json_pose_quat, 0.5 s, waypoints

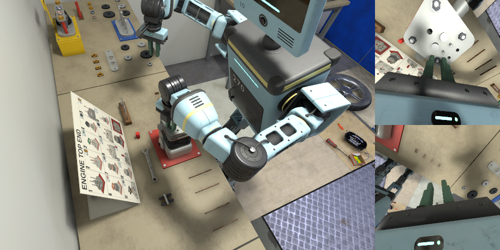R 397 -328 282, 0 1 -100, 71 -71 -1, 21. L 455 33 209, 0 0 -100, -49 87 0, 17. Base. Camera 653 502 920, -30 -51 -81, -91 40 8
{"right": {"position": [0.397, -0.328, 0.282], "rotation": [0.003, -0.924, -0.382, 0.001], "gripper": 0.021}, "left": {"position": [0.455, 0.033, 0.209], "rotation": [0.002, -0.256, 0.967, 0.001], "gripper": 0.017}, "base": [0.000, 0.000, 0.000]}

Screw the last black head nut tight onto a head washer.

{"left": {"position": [0.455, 0.033, 0.210], "rotation": [-0.001, -0.617, 0.787, 0.002], "gripper": 0.000}}
